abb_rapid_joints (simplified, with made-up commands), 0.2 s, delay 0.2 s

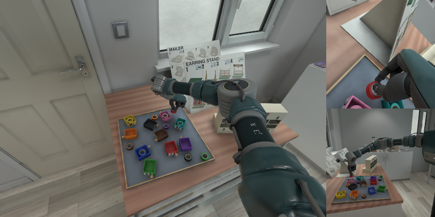R joints 85 36 -105 63 -120 87 -64, 659 -334 879, 0 0 -100, 13 -99 0, 0, tips 15 38 124, 17 53 126, 7 44 65, -10 41 58, -21 41 52. Torso joints 700. Base. Head -23 42. Camera 132 -36 1427, 68 -28 -68, -39 -92 0
MoveAbsJ [85.1,36.0,-104.6,63.0,-120.5,87.5,-64.1], v10, fine, tool0;
g_MoveTo 0.0;
Set_thumb [15.0,37.8,123.8];
Set_index [16.5,52.6,125.7];
Set_middle [6.7,43.6,65.0];
Set_ring [-9.7,40.9,57.5];
Set_little [-21.5,40.8,52.4];
Set_torso [699.8];
Set_base [0.0,0.0,0.0];
Set_head [-22.7,42.3];

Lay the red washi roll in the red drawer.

MoveAbsJ [88.4,44.3,-108.3,90.9,-127.9,93.0,-56.4], v600, fine, tool0;
Set_thumb [16.2,48.1,120.5];
Set_index [18.4,41.7,121.7];
Set_middle [6.7,45.0,62.9];
Set_ring [-9.7,41.4,56.9];
Set_little [-21.5,41.7,50.8];
